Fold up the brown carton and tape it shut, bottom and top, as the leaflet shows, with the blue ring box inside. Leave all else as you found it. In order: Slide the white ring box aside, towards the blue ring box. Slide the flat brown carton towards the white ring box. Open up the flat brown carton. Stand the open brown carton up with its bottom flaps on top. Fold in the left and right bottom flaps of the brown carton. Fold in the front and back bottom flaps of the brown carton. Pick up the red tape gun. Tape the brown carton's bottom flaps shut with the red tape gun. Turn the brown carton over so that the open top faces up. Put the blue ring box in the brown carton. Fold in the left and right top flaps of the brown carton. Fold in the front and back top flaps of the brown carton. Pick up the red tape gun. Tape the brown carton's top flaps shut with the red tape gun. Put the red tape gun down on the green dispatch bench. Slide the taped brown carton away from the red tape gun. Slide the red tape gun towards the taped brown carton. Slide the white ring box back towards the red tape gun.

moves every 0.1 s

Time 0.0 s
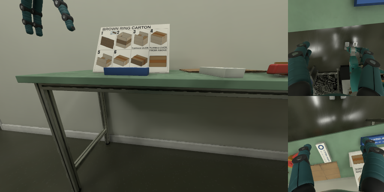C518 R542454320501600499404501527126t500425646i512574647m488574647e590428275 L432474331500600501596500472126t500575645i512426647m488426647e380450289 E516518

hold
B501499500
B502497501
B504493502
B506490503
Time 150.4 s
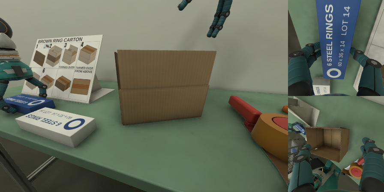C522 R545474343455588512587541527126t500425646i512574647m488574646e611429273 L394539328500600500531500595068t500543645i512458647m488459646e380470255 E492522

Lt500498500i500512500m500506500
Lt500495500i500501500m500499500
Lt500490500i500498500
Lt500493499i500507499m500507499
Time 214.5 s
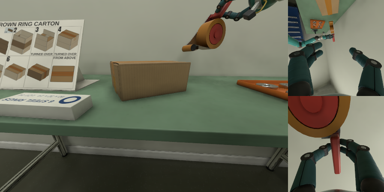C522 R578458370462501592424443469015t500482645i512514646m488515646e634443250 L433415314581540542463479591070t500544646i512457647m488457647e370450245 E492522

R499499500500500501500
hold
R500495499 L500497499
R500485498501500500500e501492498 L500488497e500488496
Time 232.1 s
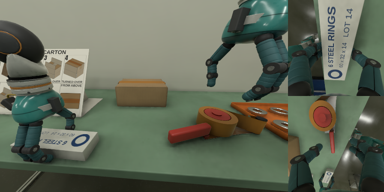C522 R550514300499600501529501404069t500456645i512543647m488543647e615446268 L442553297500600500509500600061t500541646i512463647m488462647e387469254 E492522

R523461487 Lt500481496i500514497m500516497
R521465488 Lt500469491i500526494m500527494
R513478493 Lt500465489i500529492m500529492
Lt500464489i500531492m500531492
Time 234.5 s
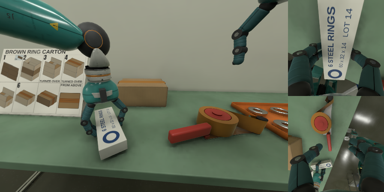C522 R557501296500600500529500404069t500456645i512543647m488543647e622442258 L472550311500600501590500544057t500539645i512464647m488464647e412472270 E492522

L518496508500518500500e518501507
L518497508500517499500e518501507
L518496508500517499500e517501506
L518496508500517500500e518501506
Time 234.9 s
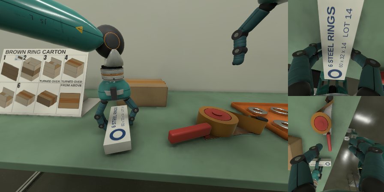C522 R557502296500600500529500404069t500456645i512543647m488543647e622442258 L479550315500600500598500522057t500539645i512464647m488464647e420473273 E492522

L517498507500516500500e518502505
L513502506501514500500e515504504
L509505504501510499500e510505503
L505504501500505499500e506504502
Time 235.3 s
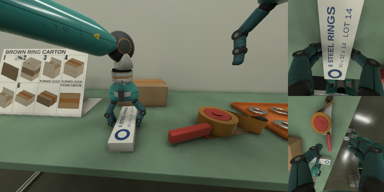C522 R557502296500600500529500404069t500456645i512543647m488543647e622441258 L485553318500600500600500500057t500539645i512464647m488464647e426475275 E492522

Le503500501
hold
hold
L500501500500500500500t500481496i500516497m500516497
Lt500501500i500501500m500501500
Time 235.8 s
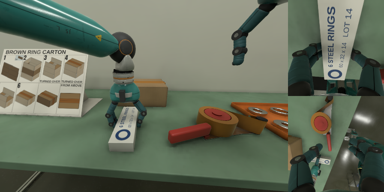C522 R557502296500600500529500404069t500456645i512543647m488543647e622442258 L486553318500600500600500499058t500539645i512464647m488464647e427476275 E492522

Lt500502500i500499500m500499500
Lt500502500i500497500m500497500
Lt500503500i500497500m500497500
Lt500507500i500491500m500491500
Lt500513500i500482499m500483499
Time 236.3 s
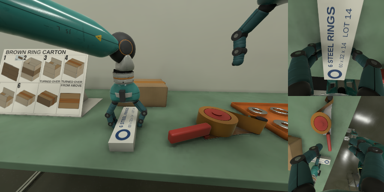C522 R557502296500600500529500404069t500456645i512543647m488543647e622442258 L486553318500600500600500499065t500543645i512461647m488461647e427476275 E492522

Lt500510500i500481499m500481499
Li500484499m500484499
Li500490499m500496500
Lm500503500
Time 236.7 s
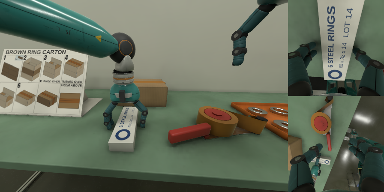C522 R557502296500600500529500404069t500456645i512543647m488543647e622442258 L486553318500600500600500499096t500554645i512440646m488441646e427476275 E492522

Li500504500m500506500
Li500507501m500506501
L500500500i500507501
Lm500503501
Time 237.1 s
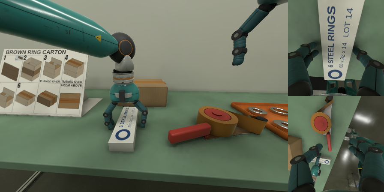C522 R557502296500600500529500404069t500456645i512543647m488543647e622442258 L486553318500600500600500499091t500554645i512445646m488446646e427476275 E492522

hold
Lm500503500
L500488500i500501500
L500467500i500502500m500504500
L499452499i500501500m500500501
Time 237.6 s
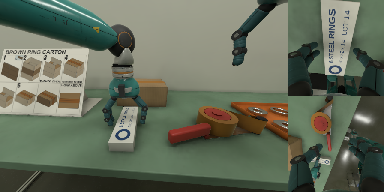C522 R557502296500600500529500404069t500456645i512543647m488543647e622442258 L486547318500600500600500500089t500554645i512446646m488449647e426472275 E492522

L498450497m500498500
L495452492m500498500
L490455485
L487457480
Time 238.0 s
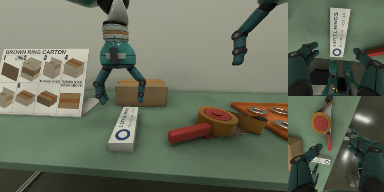C522 R557502296499600500529500404069t500456645i512543647m488543647e622442258 L483526314500600501600500499090t500554645i512447646m488447647e420460273 E492522

L485458477
L484458475e478472485
L484458475
L487468480
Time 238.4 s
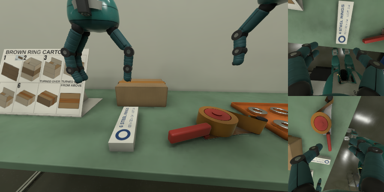C522 R557502296499600500529500404069t500456645i512543647m488543647e622442258 L476507303500600501600500499090t500554645i512447646m488447647e411448266 E492522

L494486491
hold
hold
L500500500
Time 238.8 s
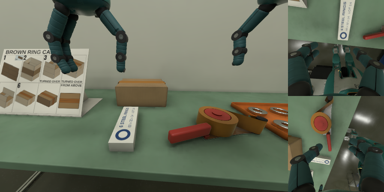C522 R557502296500600500529500404069t500456645i512543647m488543647e622442258 L475503301500600500600500499090t500554645i512447646m488447647e409447265 E492522

hold
hold
hold
hold
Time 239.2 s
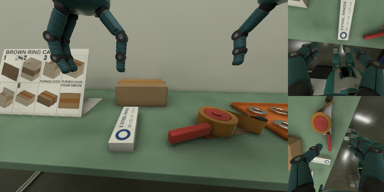C522 R557502296500600500529500404069t500456645i512543647m488543647e622442258 L475503301500600500600500499090t500554645i512447646m488447647e409446265 E492522

hold
hold
hold
hold
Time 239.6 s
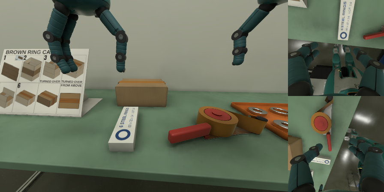C522 R557502296500600500529500404069t500456645i512543647m488543647e622442258 L475503301500600500600500499090t500554645i512447646m488447647e409447265 E492522

hold
hold
hold
hold
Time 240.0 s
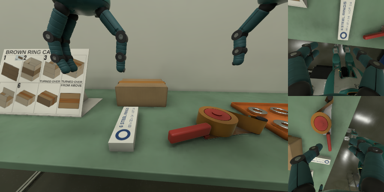C522 R557502296500600500529500404069t500456645i512543647m488543647e622442258 L475503301500600500600500499090t500554645i512447646m488447647e409447265 E492522

done
